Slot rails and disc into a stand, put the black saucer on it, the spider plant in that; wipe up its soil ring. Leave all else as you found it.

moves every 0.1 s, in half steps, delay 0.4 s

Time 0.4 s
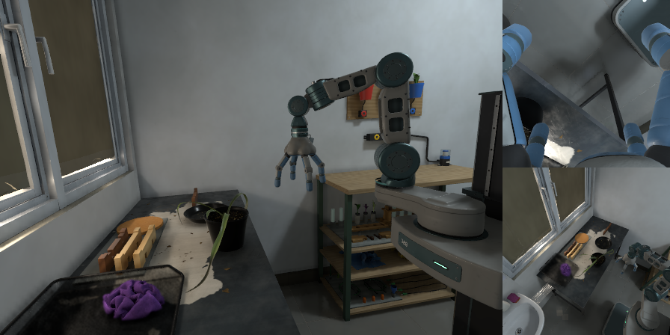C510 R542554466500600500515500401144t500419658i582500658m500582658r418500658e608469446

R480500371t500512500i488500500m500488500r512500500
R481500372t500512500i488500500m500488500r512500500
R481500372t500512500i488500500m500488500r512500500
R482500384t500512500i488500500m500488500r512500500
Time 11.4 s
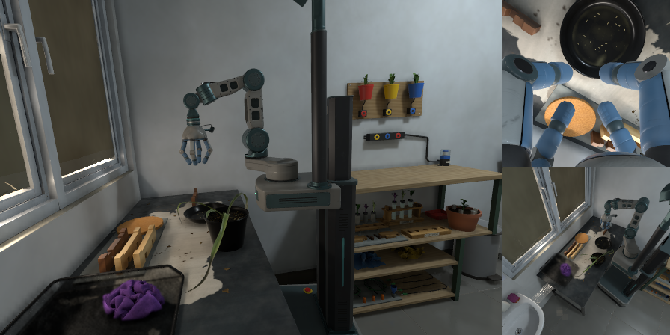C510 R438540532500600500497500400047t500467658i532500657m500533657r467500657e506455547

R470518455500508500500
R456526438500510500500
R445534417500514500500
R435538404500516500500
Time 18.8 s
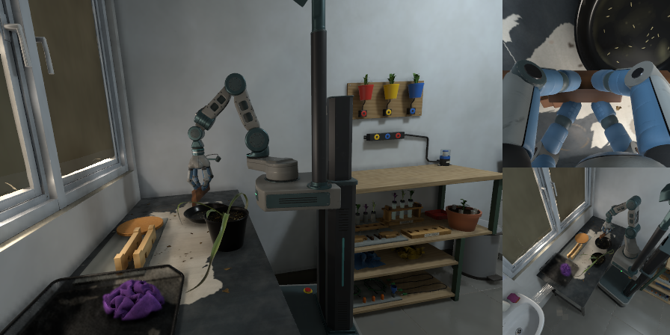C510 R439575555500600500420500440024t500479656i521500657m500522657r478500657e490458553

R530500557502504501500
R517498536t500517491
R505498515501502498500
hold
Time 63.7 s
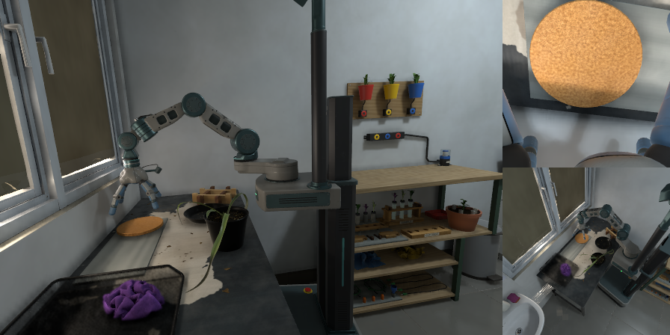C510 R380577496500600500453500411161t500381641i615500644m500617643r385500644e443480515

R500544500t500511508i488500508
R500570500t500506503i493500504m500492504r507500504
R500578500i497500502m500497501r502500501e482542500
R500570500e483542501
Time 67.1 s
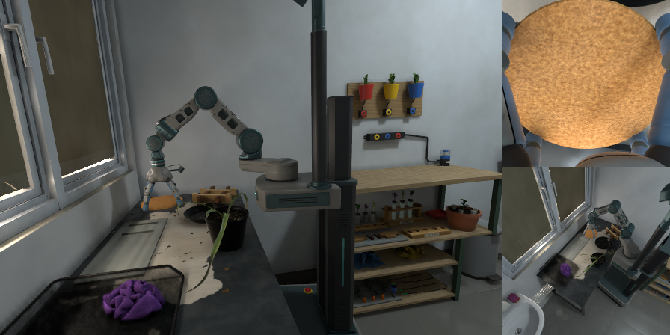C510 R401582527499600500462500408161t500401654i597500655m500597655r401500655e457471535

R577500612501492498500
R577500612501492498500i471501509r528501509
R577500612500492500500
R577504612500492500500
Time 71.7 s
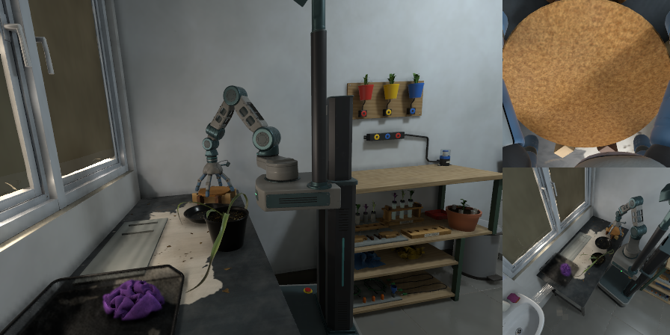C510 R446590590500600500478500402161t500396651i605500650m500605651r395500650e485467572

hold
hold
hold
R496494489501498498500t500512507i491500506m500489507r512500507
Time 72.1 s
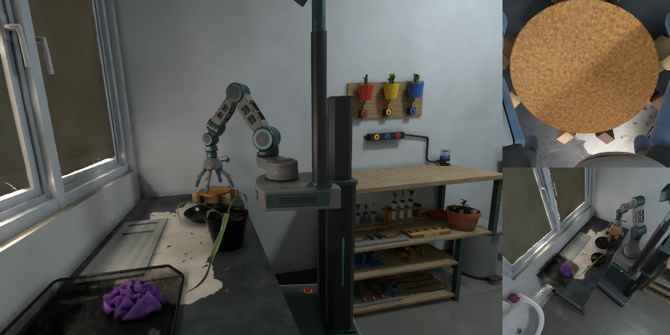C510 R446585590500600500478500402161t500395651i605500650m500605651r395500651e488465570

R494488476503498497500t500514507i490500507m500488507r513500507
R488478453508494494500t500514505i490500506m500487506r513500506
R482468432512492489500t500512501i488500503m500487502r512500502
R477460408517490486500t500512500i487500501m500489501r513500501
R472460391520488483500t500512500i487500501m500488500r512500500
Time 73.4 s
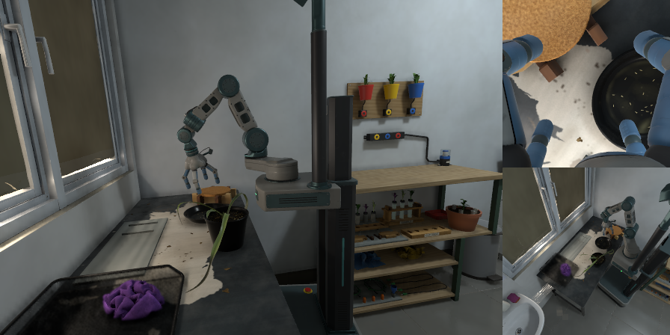C510 R436572548520594527497528404121t500433657i573500658m500572658r429500658e472462534

R470534382517488478500t500512500i488500500m500489500r512500500
R471546387516490479500t500512500i488500500m500488500r512500500
R475548404516492482500t500512500i488500500m500488500r512500500
R480542422513492485500t500512500i488500500m500487500r513500500
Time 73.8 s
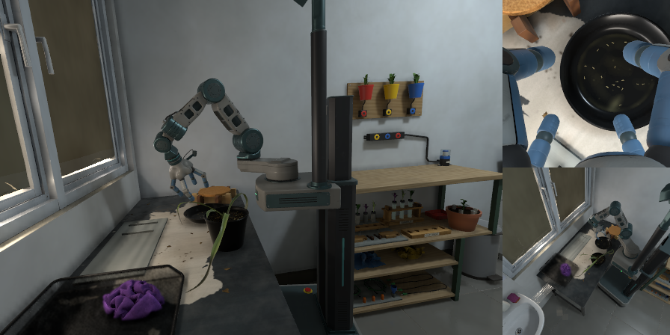C510 R430573525530586540509540409096t500446658i562500658m500561658r440500658e460469516

R488530447508494491500t500512500i487500500m500487500r513500500
R493518468504496495500t500511500i487500500m500487500r513500500
R496508486t500505500i487500500m500487500r513500500
Rt500504500i487500500m500488500r508500500
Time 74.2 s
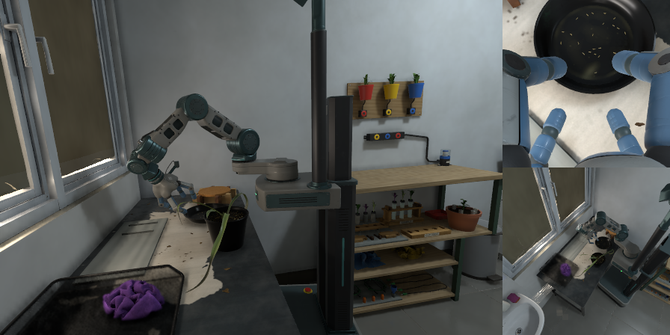C510 R424581502540575552522548415068t500461658i548500658m500548658r453500658e446487487

Rt500505498i494500497m500493497r507500497
Rt500502500i495500500m500495500r505500500
Rt500504498i494500497m500493497r508500497
R502504504t500498501i498500501m500499501r502500501
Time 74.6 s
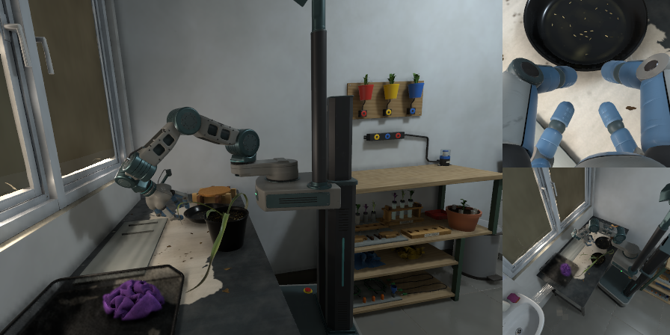C510 R423585494542571556527550417038t500474658i532500658m500531658r470500658e442497474

R506512511
R514524520t500498501r498500501
R523534528e504504544
R523538531e504506544
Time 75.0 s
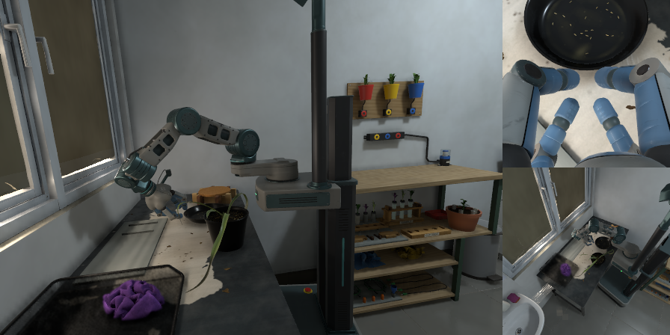C510 R423585494542571556526550417027t500478656i524500656m500523656r477500656e442497474

R519532527498500499500e502504534
R516524519e500502524
R512522516e500502518
R510520516e500502516
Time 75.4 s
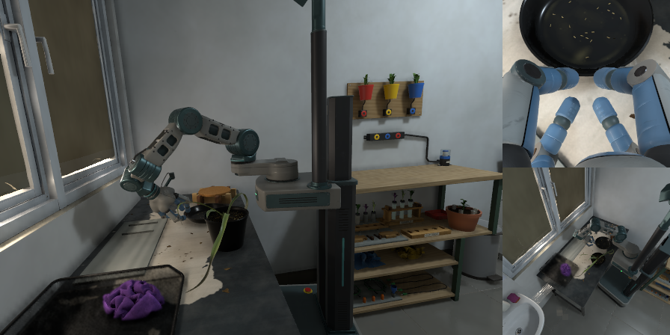C510 R425590498542571557527550418030t500476657i524500657m500524657r476500657e443497479

R509516514e501502514
R508512509
hold
hold
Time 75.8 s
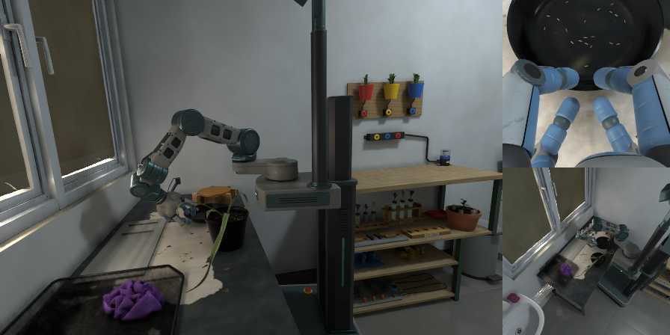C510 R429596503542571557527550418030t500476657i525500657m500524658r476500657e443498485

hold
Rt500505500i495500500m500495500r504500500
hold
Rt500505500i495500500m500495500r504500500
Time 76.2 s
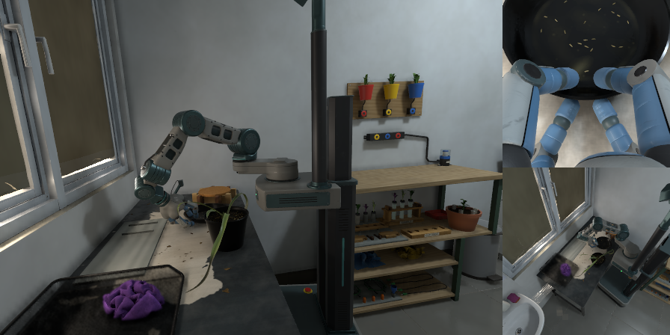C510 R431598505542571557527550418030t500476657i525500657m500524658r476500657e443499486

Rt500505500i495500500m500495500r505500500
Rt500505500i495500500m500495500
Rt500505500i495500500m500495500r505500500
Rt500505500i495500500m500495500r505500500
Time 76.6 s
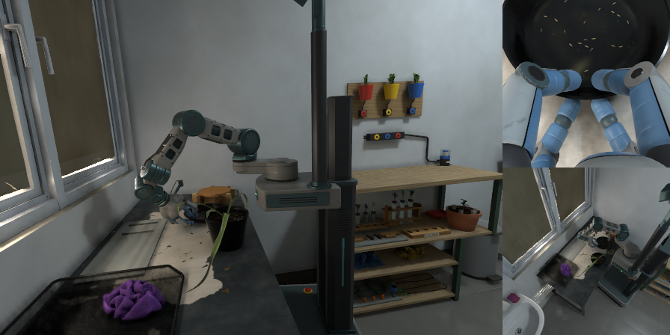C510 R431598505542571557527550418022t500480657i521500658m500521658r479500657e443499487

Rt500499500i495500500m500495500r505500500
Ri495500500m500499500r505500500
Rt500499499i499500499m500500499r505500500
Rt500505498i495500497m500494497r503500498
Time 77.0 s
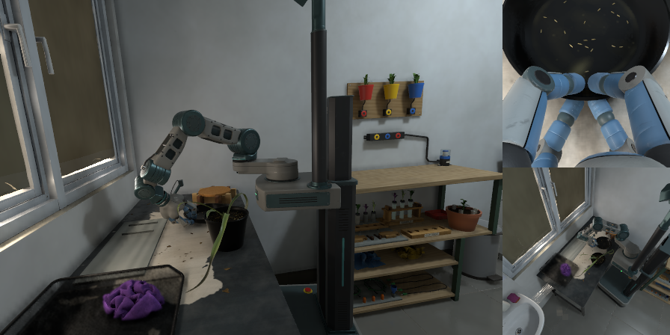C510 R431598505542571557527550418011t500485658i515500658m500515658r484500657e443498487

Rt500510495i486500492m500485492r512500493
Rt500515492i478500487m500477487r519500487
Rt500515492i477500486m500476486r521500486
R500492500
R499478502r520500488
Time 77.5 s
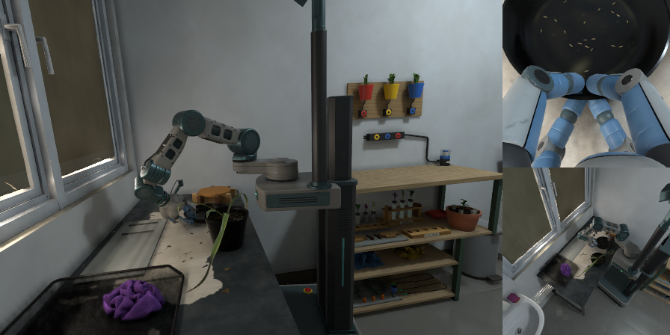C510 R431598505542571556527550418011t500484657i514500658m500515658r487500658e443498487

R502454501
R502426501
R496412517
R485416548
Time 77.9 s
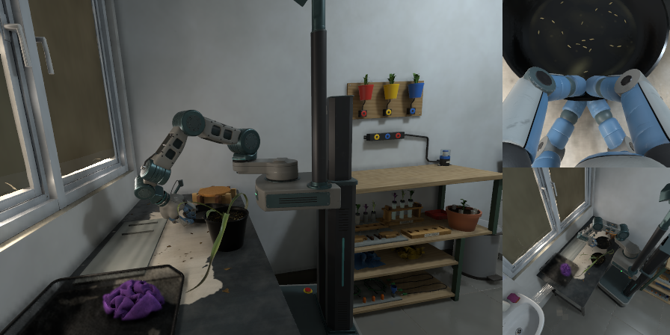C510 R430597505542571556527550417006t500488656i511500657m500512657r489500656e444497487

R476438585
R474468615
R481488632
R496498639
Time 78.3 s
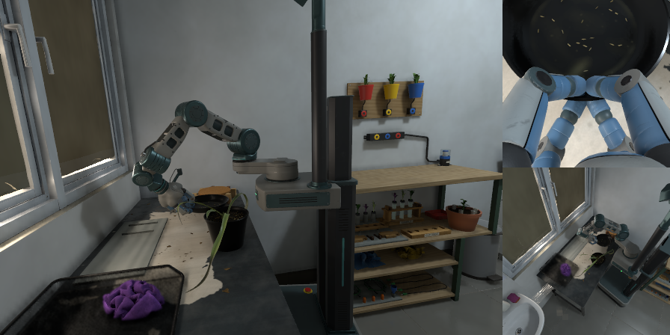C510 R430582507542572556527549417006t500488656i511500657m500512657r489500656e447486490

R510502641
R518506640e505490589
R519508630e506496585
R517510615e501502572
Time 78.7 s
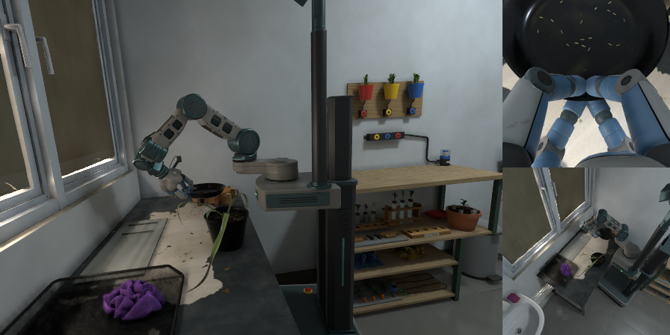C510 R425576531542571556527549417006t500488656i511500657m500512657r489500656e444482504

R512510587
R508508558
R505504531
hold
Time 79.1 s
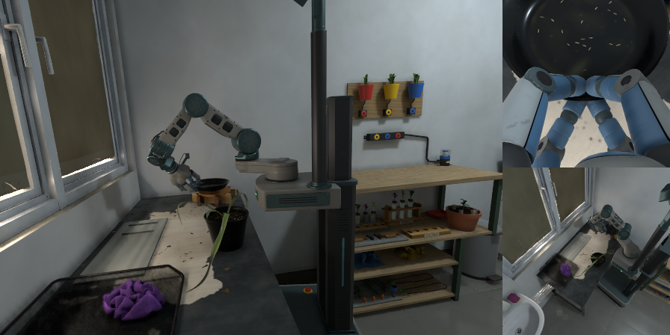C510 R429577559542571556527549417006t500488656i511500657m500512657r489500656e445481521

hold
hold
hold
R503506497
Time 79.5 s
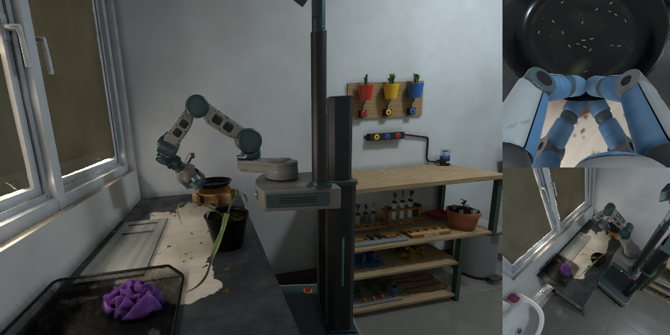C510 R430578570542571556527549417006t500488656i511500657m500512657r489500656e445481526

R505514494
R505520494
R504520495
R501516496
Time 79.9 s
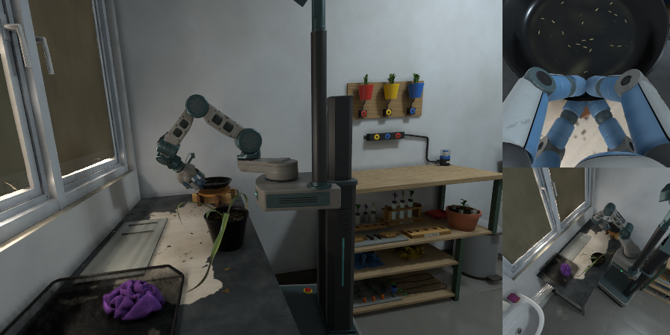C510 R430578570542571556527550417006t500488656i511500657m500512657r489500656e445481526

R501512498
R500508500t500513493i478501487r519501488
Ri478501487r519501488
Ri479501487r519501488
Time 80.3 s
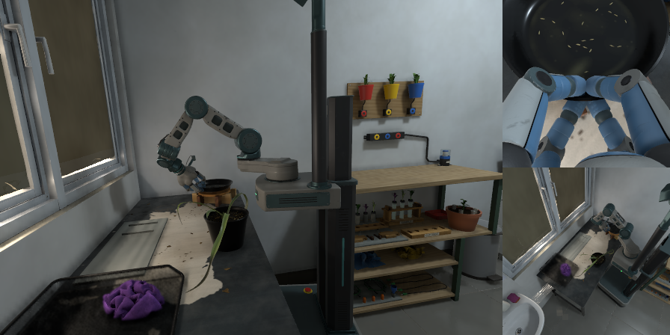C510 R431583569542571556527550417006t500488656i511500657m500512657r489500656e443483526

Ri479501486r520501488
Ri479501486r519501488
Rt500507497i489501494m500488494r510501495
Rt500499500i500500501m500501500r499500500
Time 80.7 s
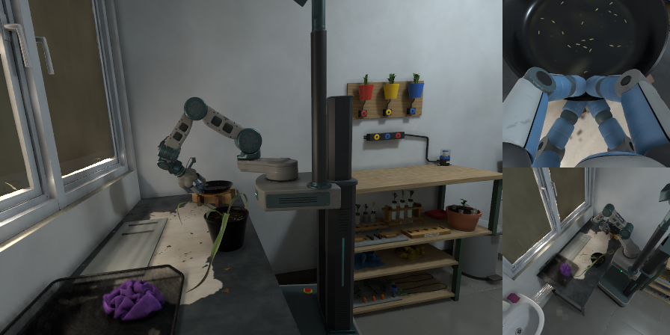C510 R431584569542571556527550417006t500488656i511500657m500512657r489500656e443484526

Rt500498500i502500500m500502500r498500500
Rt500496500i504500500m500504500r496500500
Rt500489500i513500499m500511499r489500500
Rt500483500i520500499m500519499r481500500
Rt500486500i517500499m500515499r484500500
Rt500493500i508500500m500508500r491500500
Rt500499501
hold
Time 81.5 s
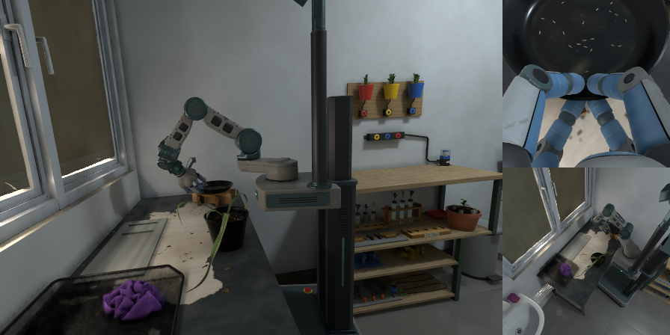C510 R431584569542571556527550417021t500479657i519500657m500520657r481500657e443484526

hold
hold
R497496497
R494490492
R488480484
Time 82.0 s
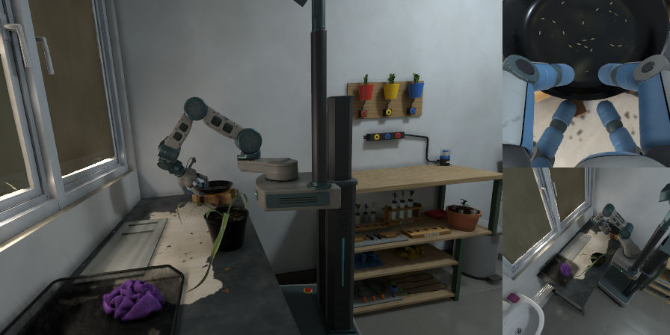C510 R431584568542571557527550418043t500469658i531500657m500531657r469500657e443484525

R481468476
R480456472
R481448473
R486452480
R491466486
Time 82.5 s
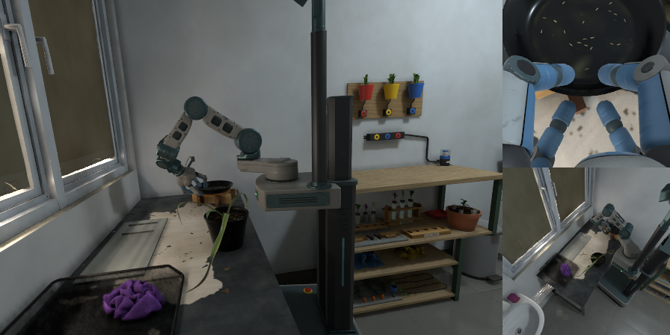C510 R430582567542571556527550417042t500470658i531500657m500531657r469500657e443483524

R495480493
hold
hold
hold
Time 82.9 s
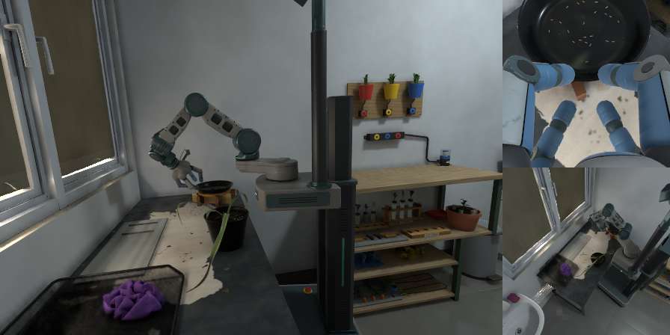C510 R426572561542571556527550417042t500470658i531500657m500531657r469500657e445480520

R504494493502506504500t500488500i512500501m500512501r488500501
R509484481504512511500t500476500i524500501m500524501r476500501
R519466463506522521500t500468500i534500500m500534500r466500500
R527452447508532528500t500463500i539500500m500538500r461500500
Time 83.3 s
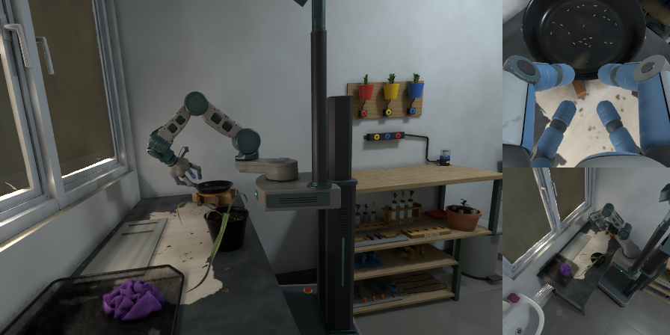C510 R425569561542571556527550417042t500470658i531500657m500531657r469500657e445479519

R533442431508542536500t500462499i540500499m500540499r460500499
R538440422510548540500t500470498i533500498m500533498r467500498e578450504
R541448419510552540500m500522498r479500498
R543462420508554539500t500491499i510500498
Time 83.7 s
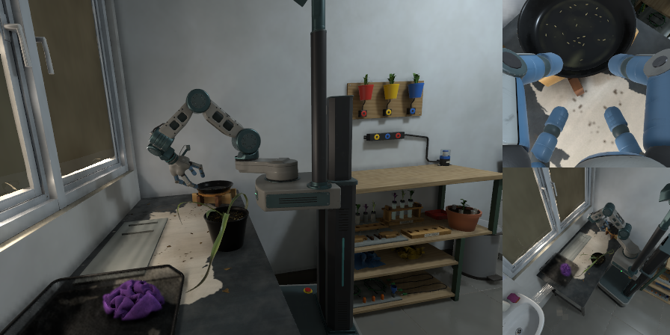C510 R428565555541574554512554417095t500443658i556500658m500556658r444500658e452472519

R540478418507556538500
R540488418507556538500t500498500
R538496419505556536500
R540498418502558534500
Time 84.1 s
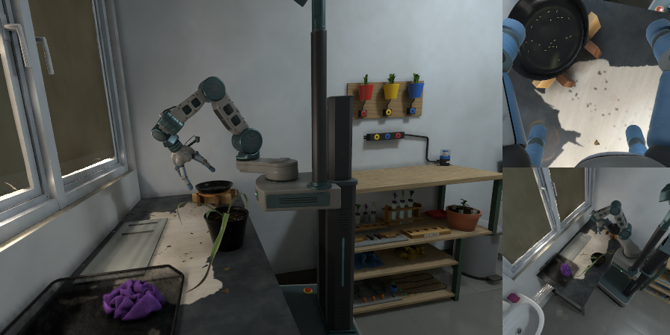C510 R435554541536580548473558423161t500408657i592500657m500592657r408500657e464465519

R540500418501560533500
R540500418499560531500
R540498418498560530500
R540498418496562529500
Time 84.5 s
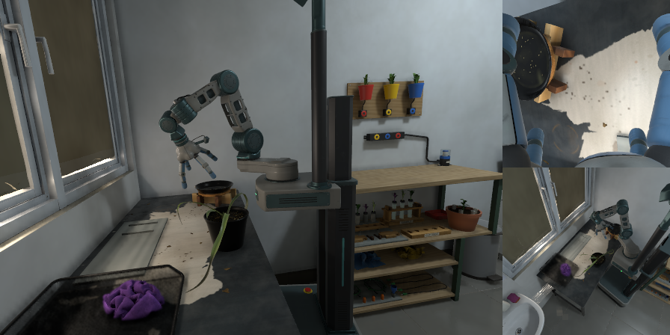C510 R444552521528588539427546450161t500404657i595500656m500596657r405500657e479458523

R538500417496562526500
R538500417495562524500
R538500417495562524500
R540500418494564522500
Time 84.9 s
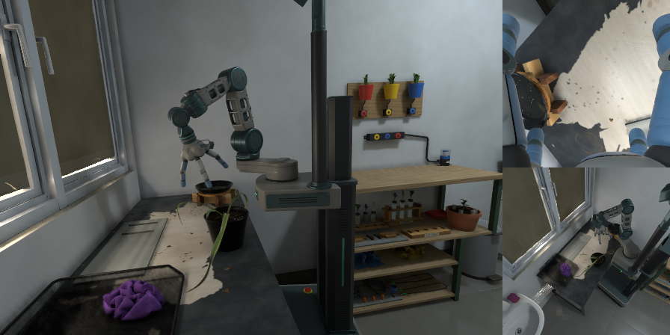C510 R451552506523592531406529482161t500404657i595500656m500596657r405500657e485456525

R540500418491564519500
R540500418490564518500e503500497
R543500420490564518500
R546500423490564515500
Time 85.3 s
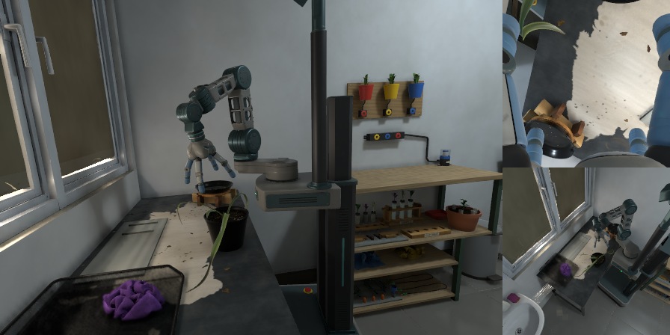C510 R458552489515597521404510525161t500404657i595500656m500596657r405500657e489455524

R543500423488562514500
R539500431490558512500
R532500451492544509500
R520500467493528505500
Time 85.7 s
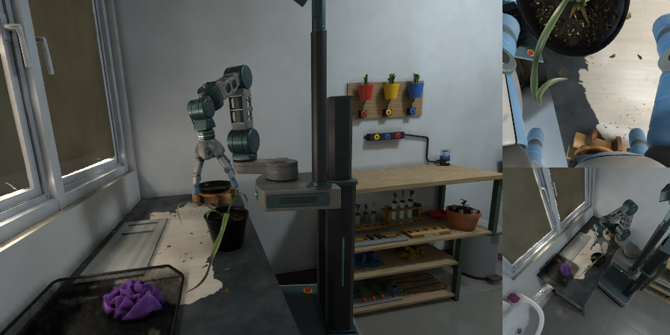C510 R468552470507599509429499570161t500404657i595500656m500596657r405500657e491455522

R509500484496514502500
hold
hold
R500510500t500503501i499500500m500496501r502500501
